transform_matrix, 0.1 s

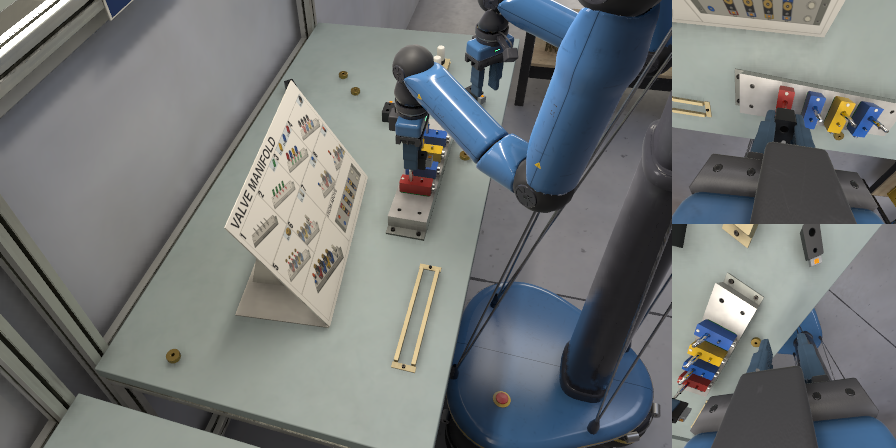R 264 -241 140, 0 0 -100, -69 -72 0, 38. L 368 30 129, 0 0 -100, 2 -100 0, 26. Base. Camera 147 945 953, 28 -62 -73, -94 -33 -9
right matrix: 0.724 -0.690 0.002 0.264 -0.690 -0.724 0.000 -0.241 0.001 -0.001 -1.000 0.140; gripper: 0.038
left matrix: 1.000 0.022 -0.004 0.368 0.022 -1.000 -0.001 0.030 -0.004 0.001 -1.000 0.129; gripper: 0.026
base: 0.000 0.000 0.000

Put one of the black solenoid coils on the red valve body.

right matrix: 0.724 -0.690 0.002 0.264 -0.690 -0.724 0.001 -0.241 0.001 -0.002 -1.000 0.140
left matrix: 1.000 0.023 -0.004 0.368 0.023 -1.000 -0.001 0.030 -0.004 0.001 -1.000 0.127; gripper: 0.000
base: 0.000 0.000 -0.001
